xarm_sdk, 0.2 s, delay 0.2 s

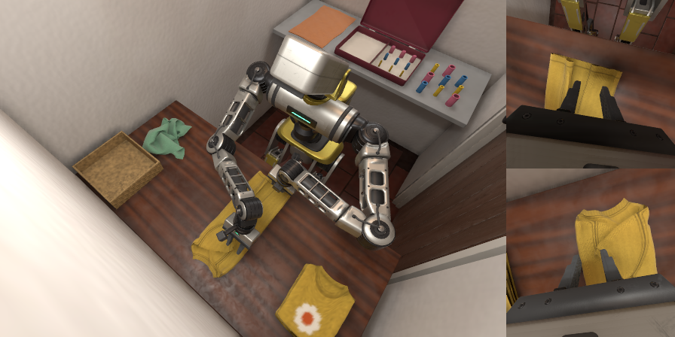R 538 64 903, 36 -1 -93, -1 -100 1, 36. L 255 45 902, -15 -20 -97, -1 98 -20, 36. Base. Camera 695 233 1811, -41 -30 -86, -63 78 3
right.set_servo_cartesian([538.0, 63.9, 903.1, 179.7, -21.3, -0.3])
right.set_gripper_position(276)
left.set_servo_cartesian([254.6, 45.4, 902.1, -168.2, -8.7, 178.9])
left.set_gripper_position(279)
base.move(0.0, 0.0, 0.0)

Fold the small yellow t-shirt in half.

right.set_servo_cartesian([540.5, -8.2, 936.9, 180.0, -15.9, -0.4])
right.set_gripper_position(299)
left.set_servo_cartesian([307.1, 80.9, 942.7, -172.9, -3.6, 179.4])
left.set_gripper_position(303)
base.move(0.0, -0.1, 0.0)
